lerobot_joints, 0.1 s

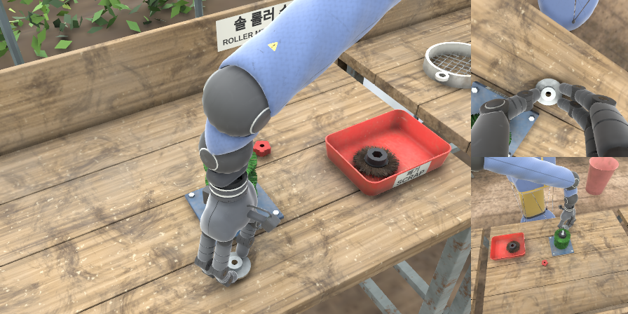R joints 119 17 -119 115 -61 16 83, 656 10 29, 1 0 -100, -21 98 0, 32, tips 0 -28 176, 15 26 178, -15 26 178. Torso joints 540. Base. Camera 245 347 746, 56 -49 -67, -68 -73 -4
{"j1.pos": 118.6, "j2.pos": 17.2, "j3.pos": -118.7, "j4.pos": 114.7, "j5.pos": -61.4, "j6.pos": 16.3, "j7.pos": 82.9, "grip.pos": 21, "thumb_x.pos": 0.0, "thumb_y.pos": -27.9, "thumb_z.pos": 176.4, "index_x.pos": 15.2, "index_y.pos": 26.3, "index_z.pos": 178.0, "middle_x.pos": -15.2, "middle_y.pos": 26.0, "middle_z.pos": 178.1, "t1.pos": 540.2, "forward.pos": 0.0, "left.pos": 0.0, "turn_left.pos": 0.0}

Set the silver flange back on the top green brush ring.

{"j1.pos": 120.7, "j2.pos": 17.7, "j3.pos": -117.5, "j4.pos": 114.9, "j5.pos": -62.5, "j6.pos": 18.7, "j7.pos": 82.9, "grip.pos": 11, "thumb_x.pos": 0.0, "thumb_y.pos": -13.7, "thumb_z.pos": 171.6, "index_x.pos": 15.2, "index_y.pos": 15.2, "index_z.pos": 174.7, "middle_x.pos": -15.2, "middle_y.pos": 15.2, "middle_z.pos": 174.4, "t1.pos": 540.1, "forward.pos": 0.0, "left.pos": 0.0, "turn_left.pos": 0.0}
